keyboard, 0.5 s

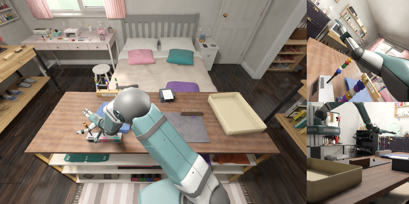R -364 691 488, -36 88 30, -67 -47 57, 90, tips 118 43 37, 27 142 98, 4 153 102. Base. Head -8 47. Camera 1680, 0 72 70, 100 0 0

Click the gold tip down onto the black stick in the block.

> a35 r2 s2 k2 q2 l2 thumb 0 0 1
